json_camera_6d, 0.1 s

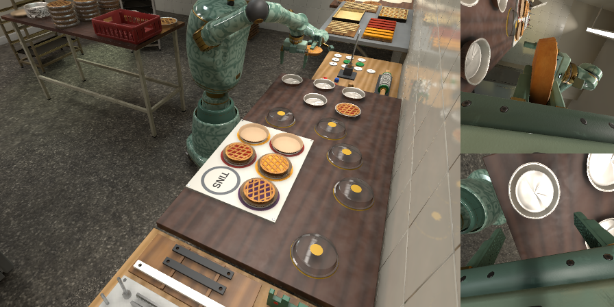R 330 -474 1543, 4 70 71, 90 29 -33, 110. L 444 -562 1604, -45 59 -67, 1 -75 -67, 18. Base. Camera 790, 0 -75 -66
{"right": {"position": [0.330, -0.474, 1.543], "rotation": [0.439, -0.651, 0.619, 0.898, 0.288, -0.333], "gripper": 0.110}, "left": {"position": [0.444, -0.562, 1.604], "rotation": [0.893, 0.304, -0.331, 0.006, -0.745, -0.667], "gripper": 0.018}, "base": [0.000, 0.000, 0.000]}

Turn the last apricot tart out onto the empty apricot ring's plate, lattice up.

{"right": {"position": [0.335, -0.499, 1.502], "rotation": [0.440, -0.618, 0.652, 0.898, 0.286, -0.335], "gripper": 0.110}, "left": {"position": [0.426, -0.540, 1.586], "rotation": [0.894, 0.303, -0.331, 0.006, -0.745, -0.667], "gripper": 0.016}, "base": [0.000, 0.000, 0.000]}
